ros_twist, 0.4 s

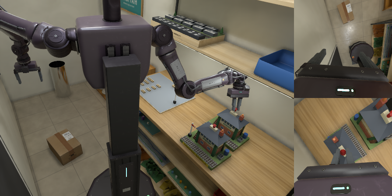R -88 -689 201, -34 7 -94, 20 98 0, 18. L 436 461 243, 0 0 -100, 0 -100 0, 110. Base. Camera -808 142 941, 76 -28 -59, -31 -95 5

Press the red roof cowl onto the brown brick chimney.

right_twist: {linear: {x: 0.003, y: 0.002, z: -0.010}, angular: {x: -0.02, y: -0.01, z: 0.00}}
right_gripper: {position: 0.000}
left_twist: {linear: {x: 0.000, y: 0.000, z: 0.000}, angular: {x: 0.00, y: 0.00, z: 0.00}}
left_gripper: {position: 0.110}
cmd_vel: {linear: {x: 0.000, y: 0.000}, angular: {z: 0.000}}
